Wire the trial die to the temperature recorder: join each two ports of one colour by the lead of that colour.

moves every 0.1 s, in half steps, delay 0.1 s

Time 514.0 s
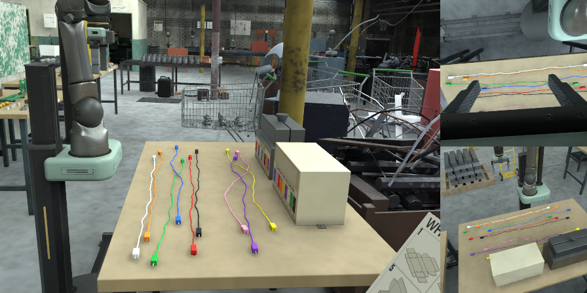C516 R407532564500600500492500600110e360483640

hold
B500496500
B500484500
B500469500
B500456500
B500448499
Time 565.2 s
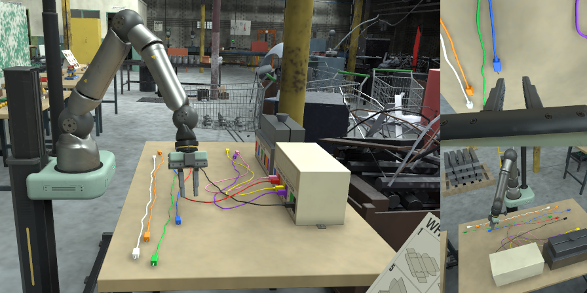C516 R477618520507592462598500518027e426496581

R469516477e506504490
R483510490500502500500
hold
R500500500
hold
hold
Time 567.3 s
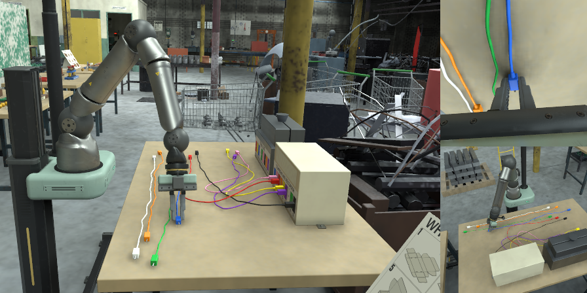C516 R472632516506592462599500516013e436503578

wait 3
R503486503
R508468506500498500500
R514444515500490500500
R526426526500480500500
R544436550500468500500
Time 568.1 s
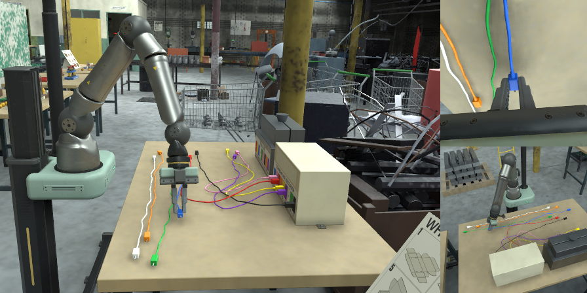C516 R475623519508592462598500521013e427497580

R565458572500456500500
R574474582500450500500
R574482584500450500500
R577486585500450500500
R577492585500450500500
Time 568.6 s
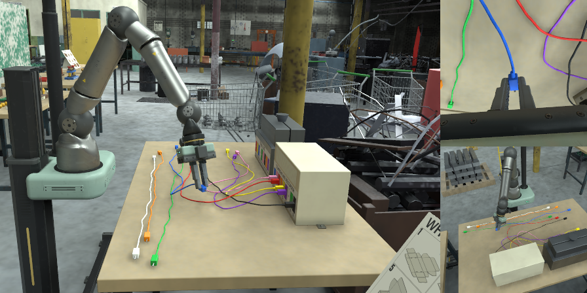C516 R493613539523592469580500561013e422494583

R577494585502448499500
R577496585502448499500
R577498585500450500500
R577500585500450500500
R576502583502450499500
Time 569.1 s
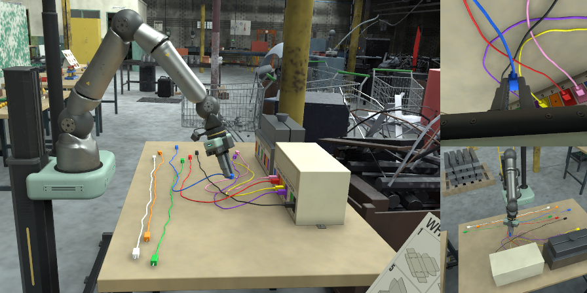C516 R515612563535592483541501591013e429498581

R576502581502450499500
R577506581502452499500
R575510577499456498500e549544474
R565524557499468498500e549546481
R551536534502482499500e547546491
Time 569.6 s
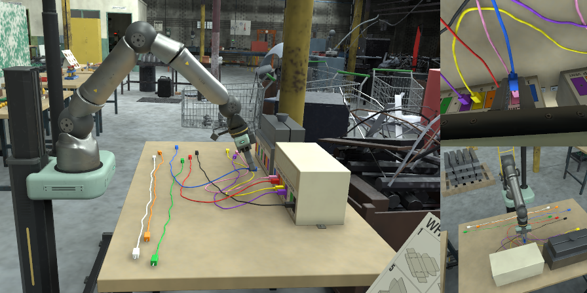C516 R536614585539592500498501600013e441509575

R533534516502492499500e533534499
R518524506e519520503
R506512500e509508502
Re502502499
hold
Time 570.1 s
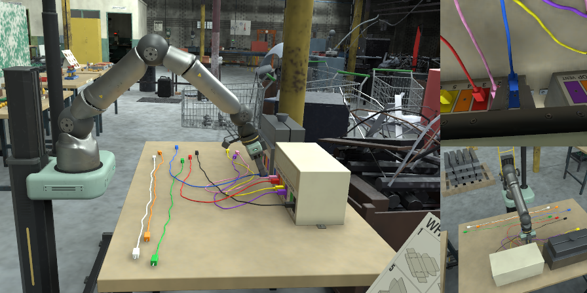C516 R542620588539592503492500600013e447514575

hold
R506500500
R515500502499500502500
R517500502
R515500500
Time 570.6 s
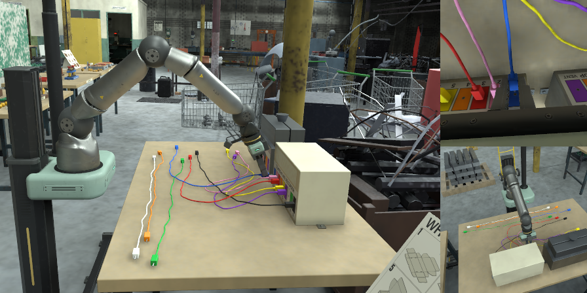C516 R545620588538593503492500600013e448516575

R513500501
R515500502
R519500501
R521502503
R521500501
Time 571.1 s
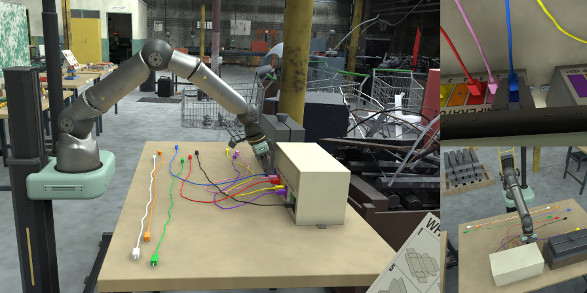C516 R548620589537593503492500600013e450518575

R525502502
hold
hold
R506502500
R498502501
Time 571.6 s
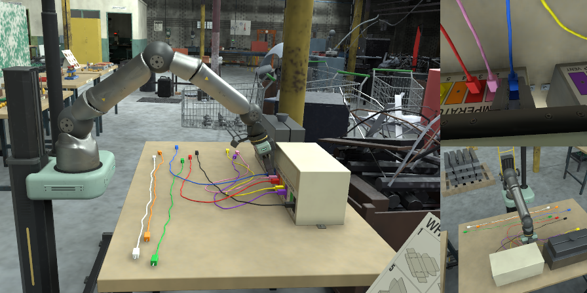C516 R549620589537593503492500600013e451519575

R496500499
hold
hold
R496500499501500502510
R496500499501500502509
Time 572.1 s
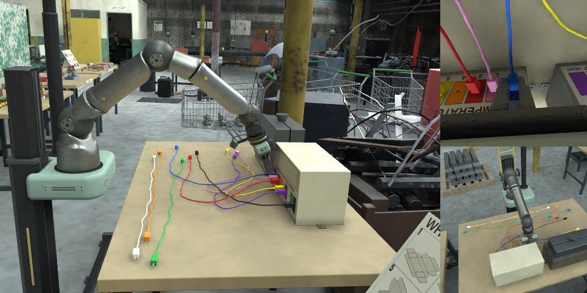C516 R549620589538592503492500600024e451518575

R498500501
hold
R498494501
R496480499
R485464492500502500505
R469452477500506500500
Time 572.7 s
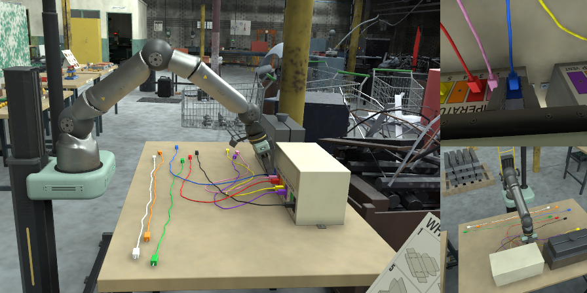C516 R548617588538593503492500600022e448516575

R452454451500514500500
R437470420500526500500
R432486402500536500500
R431492398500540500500
R433496396500542500500
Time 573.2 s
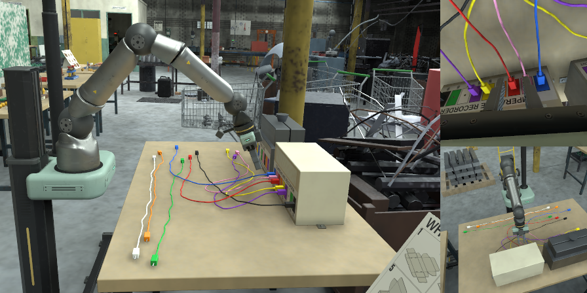C516 R533609569538592494515500599027e434503573

R435496395500544500500
R435498397500542500500e469480492
R435498397500542500500e472484489
R432500394498542501500e477488492
R435500395499542502500
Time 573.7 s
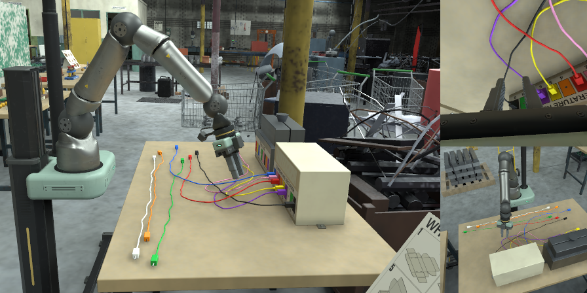C516 R514608540533592480553499585027e425497571

R435500395501544502500
R435502395500542500500
R433504396498542501500
R435504397498542501500
R435506397500542500500
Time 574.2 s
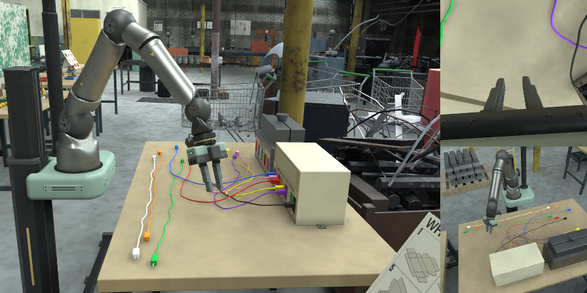C516 R495609511522592468583500556027e423497567

R433506396500542500500
R435510397498542501500
R436512399498542501500
R436518401500540500500
R437530405500538500500
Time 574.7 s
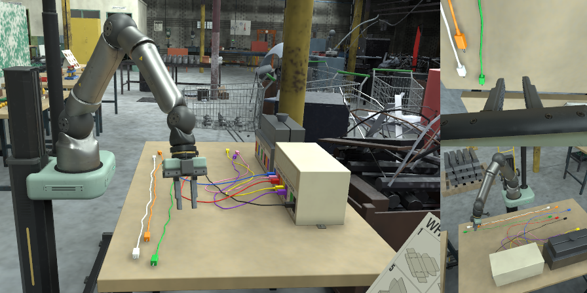C516 R477611483507592462598500518027e426502557

R444536416498528501500
R455534431498516501500
R466524451500508500500
R480516470500504500500
R490508484
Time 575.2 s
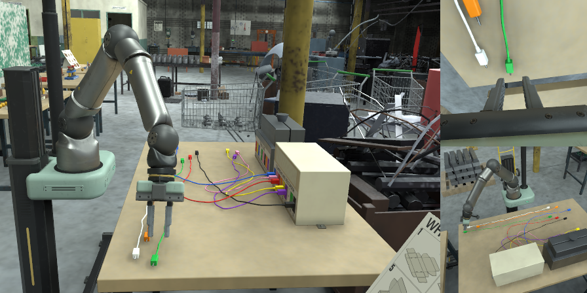C516 R464619464499592461600500499027e428509547

R496504493
hold
hold
hold
hold
R501504502500500500491
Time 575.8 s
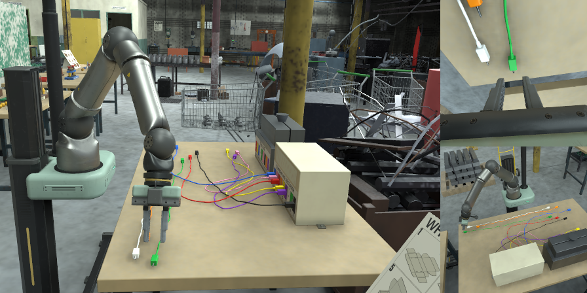C516 R463620462499592461600500499027e428510546

R501512502
R500524500
R498530501500498500500
R498534501
R500532500
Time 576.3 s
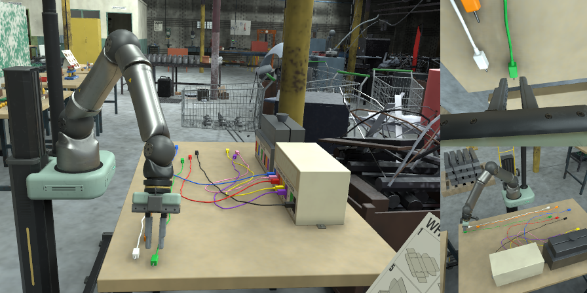C516 R463627462500592461600500500018e430513544

R502528499
R500520500
R500514500
R500508500
hold
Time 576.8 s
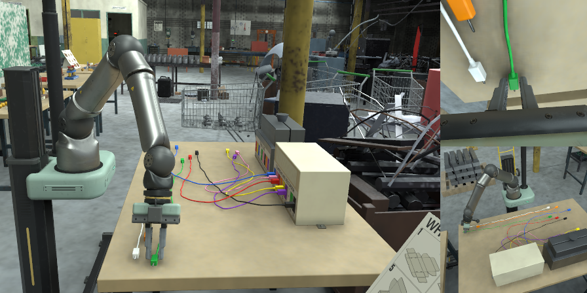C516 R463632462500592461600500500018e432515543

hold
R500500500500500500481
hold
hold
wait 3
R503488503
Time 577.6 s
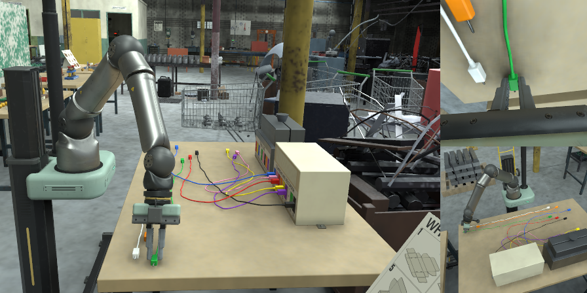C516 R463632462500592461600500500013e432515543

R508470506
R516444512500492500500e475468515
R527428522500482500500e462458521
R548438541500468500500
R570458560500456500500
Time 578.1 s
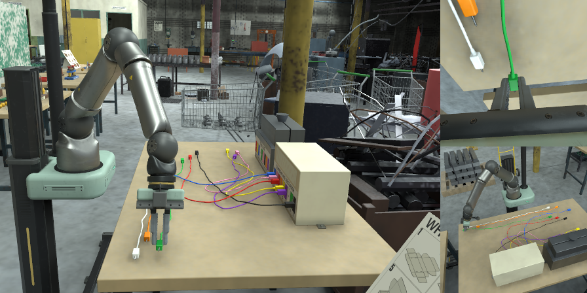C516 R468619466504592461600500510013e426507548

R578474568500452500500
R579480570502450499500
R581486571502450499500
R581490571500450500500
R583494571500450500500
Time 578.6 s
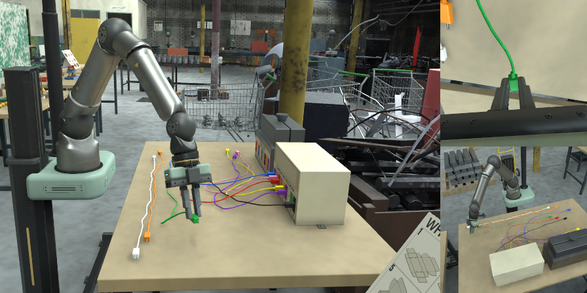C516 R490613486521592467584500554013e423504552

R581496571500450500500
R581498571502450499500
R581498571502450499500
R581498570500450500500
R581500571499450498500
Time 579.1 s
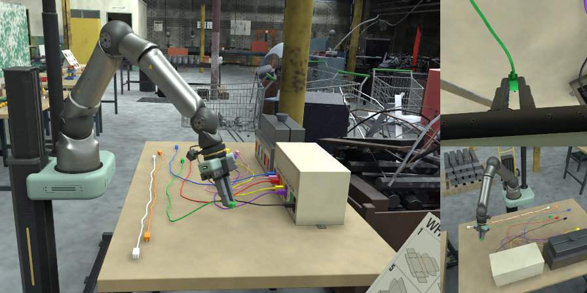C516 R513612505533592481549500587013e426507548

R583502571501450498500
R583504569502450499500
R582506567500452500500
R579510564500458500500e542552478
R567524548500470500500e541554485
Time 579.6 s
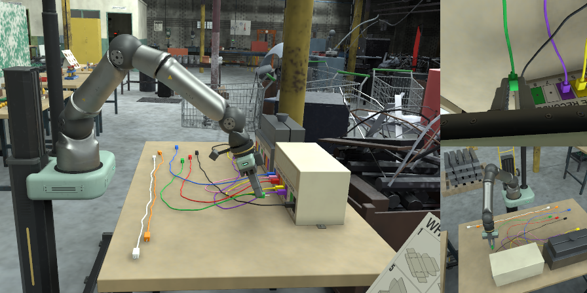C516 R536613525538592498504500600013e436519542

R551536528499484498500
R533532514499494498500
R518522504500498500500
R506512500
hold
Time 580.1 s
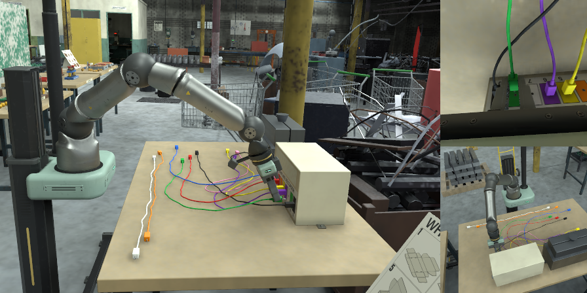C516 R546620530538592503492500600013e443528542

hold
hold
R508500500
R515498502501500502500
R517498502
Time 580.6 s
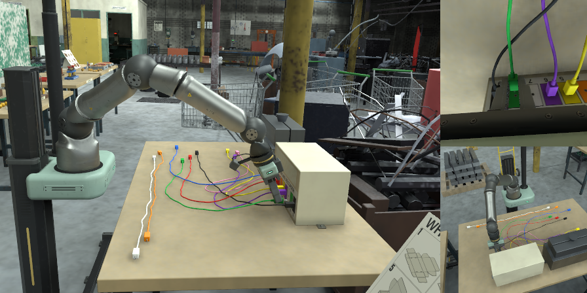C516 R548620531538593503492500600013e444529542

R515500502
R515500500
R516500500
R519500501
R521500503
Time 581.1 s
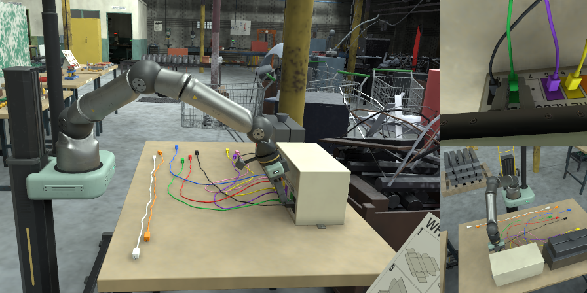C516 R552620531537593503492499600013e447533543

R521500503
R523500502
R523500502
hold
hold
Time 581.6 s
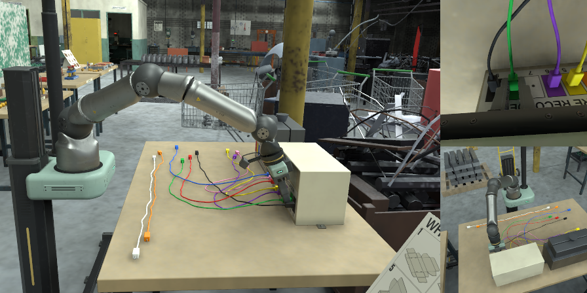C516 R553620531536593503492499600013e449535544

R506502500
R498502501
R496502501
hold
R496500501
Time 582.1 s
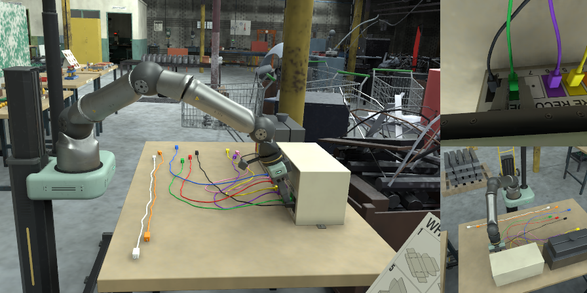C516 R553620531538592503492500600013e448533543

hold
R496500501501500502510
R496500501501500502509
hold
R499500498
R499498498
R498488499
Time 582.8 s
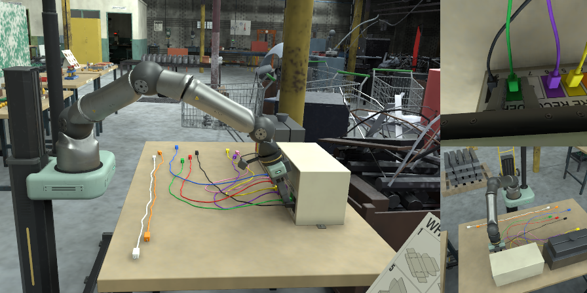C516 R553620531537593503492500600022e448533543

R491474498500500500505
R474458495500504500500
R453448488500512500500
R429460475500528500500
R412478466500540500500
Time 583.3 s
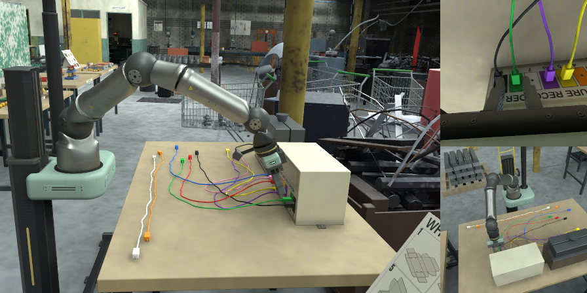C516 R545610529538592500500500600027e439520545

R405488461500546500500
R404494459500548500500
R406498459500548500500
R406498459501548502500
R406500459501546502500
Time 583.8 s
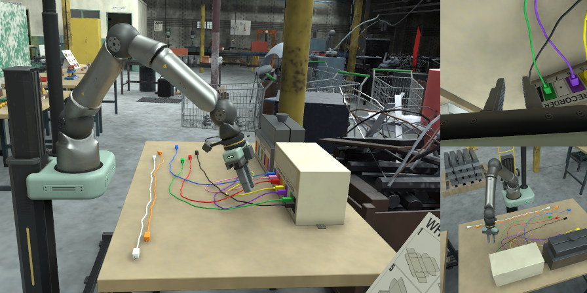C516 R519608518535592484543500590027e426504554

R406502459500546500500
R404502459498548501500
R406504459498548501500e478478527
R406508459501548502500
R404510457501548502500
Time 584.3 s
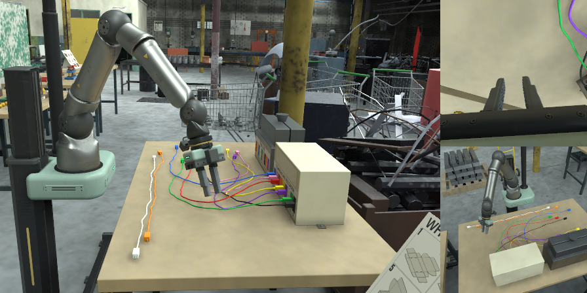C516 R492609506524592470579500561027e419496562

R407514461498548501500
R407518461498548501500
R411526462500546500500
R418532464500542500500
R428532472501530502500
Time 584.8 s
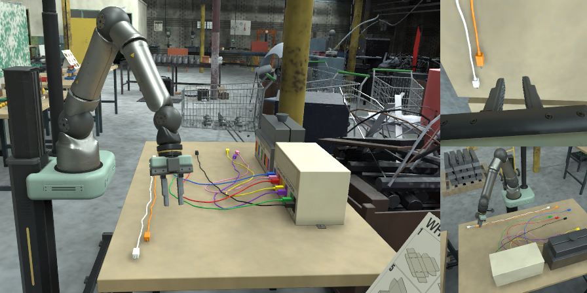C516 R466614496509592462598499520027e420496565

R440528477501518502500
R456522483500510500500
R475514490
R491504496
R498500499
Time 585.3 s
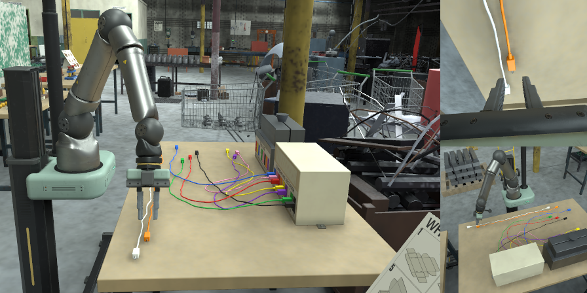C516 R454620491503592461600500508027e420497562

hold
hold
R500506500500500500491
R502512499
R502522499500498500500
R500530500500496500500
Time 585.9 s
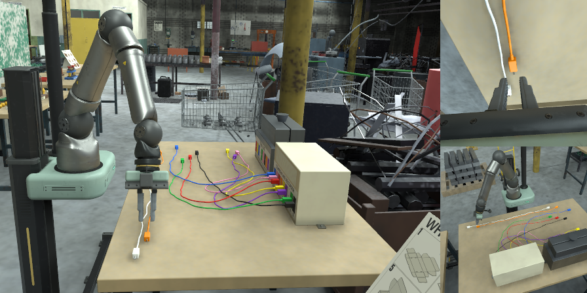C516 R454622491503592461600500508018e422498561

R498534501500496500500
R500532500
R500528500500498500500
R500522500
R500514500
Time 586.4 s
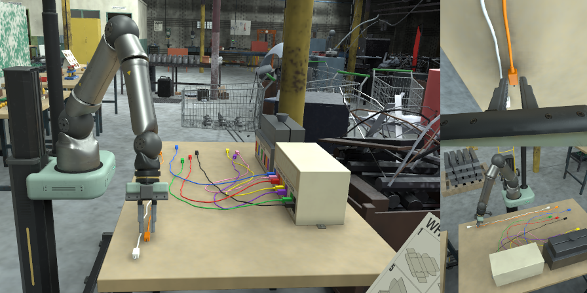C516 R454631491504592462599500511018e427503559

R502508499
hold
hold
R500500500500500500481
hold
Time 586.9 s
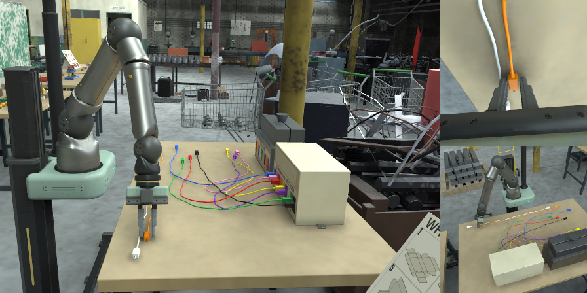C516 R454632491504592461599500511018e428503558

hold
hold
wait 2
R503486503
R508470506
R516446514500494500500
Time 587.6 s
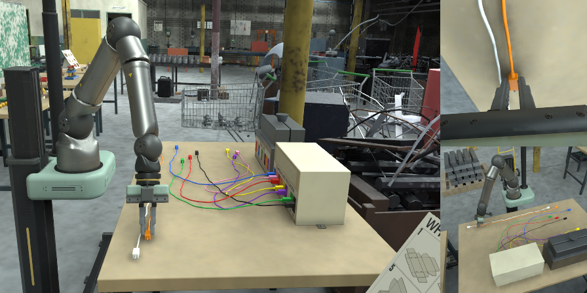C516 R455629491504592461599500511013e426501560

R529428523500484500500
R551436544500470500500
R575458565500458500500
R589474576501454502500e484486517
R589480576500454500500e492494508
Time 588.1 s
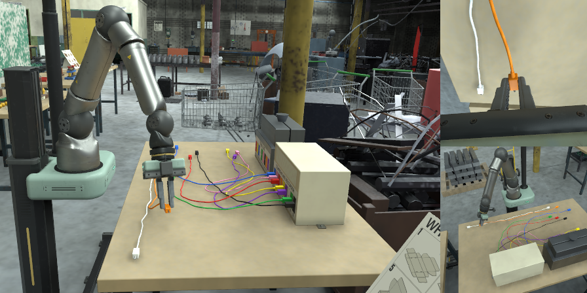C516 R471615505515592464592500540013e417494567

R589486576500452500500e497498505
R589492576500452500500
R589494576502452499500
R589496578502452499500
R589496578499454498500
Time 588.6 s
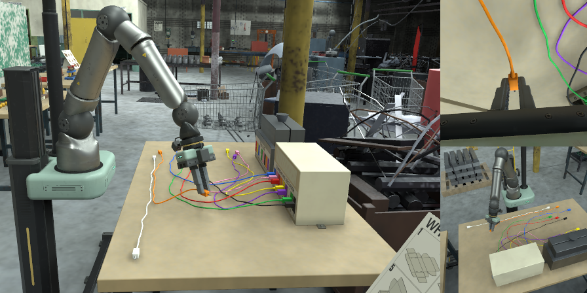C516 R496612526529592475564500577013e419495567

R589498578500454500500
R589500578502452499500
R590500575502452499500
R590502573500454500500
R588504574499454498500
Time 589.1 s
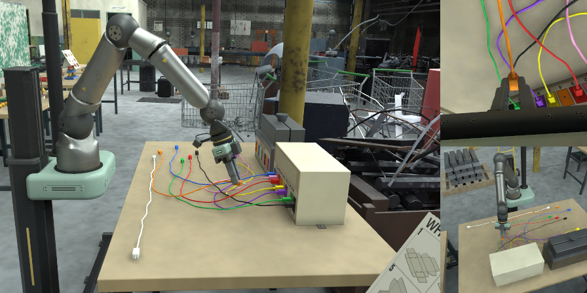C516 R521612547537592490524501597013e428502562

R588506574501454498500
R585510568502460499500e552554471
R571524549500474500500
R553534529499486498500
R533532514
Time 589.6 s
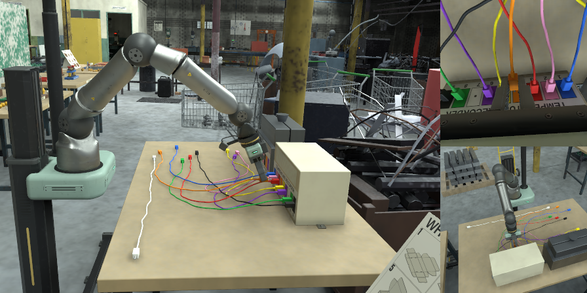C516 R542617563538592503493500600013e442516557

R518524504
R506512500500500500500
hold
R500500500
hold
hold
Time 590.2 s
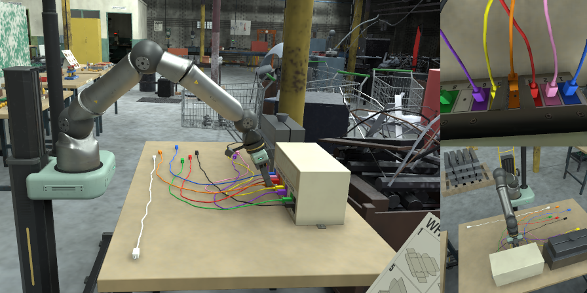C516 R544620564538592503492500600013e445519557

hold
R508500500
R515500500501500502500
R517500502
R515500502
R515500502
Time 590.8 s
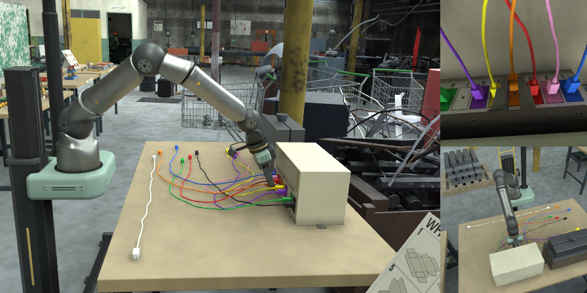C516 R547620564538593503492500600013e447521558

R515500502
R521500501
R519502501
R519502501
R523502502
